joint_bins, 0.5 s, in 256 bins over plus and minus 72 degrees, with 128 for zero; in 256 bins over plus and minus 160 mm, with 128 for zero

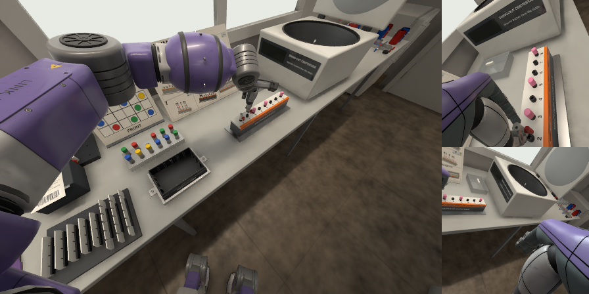R joints 48 77 33 131 90 -108 35, 358 -352 1114, 0 0 -100, 100 0 0, 96, tips 15 -12 123, 21 106 124, 4 106 125, -13 107 122. L joints 117 20 -97 80 56 -60 62, 642 2 874, 0 0 -100, -98 17 0, 2, tips 15 -34 124, 16 -60 125, 7 -44 71, -10 -40 63. Torso joints 375. Base. Head 12 54. Camera 174 15 1243, 57 12 -81, 21 -98 0

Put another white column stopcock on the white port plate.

128 128 128 128 128 128 128 255 128 128 128 128 128 128 128 128 128 128 128 128 124 131 128 131 123 136 126 0 128 128 128 128 128 128 128 128 128 128 128 128 128 128 128 128 128 128
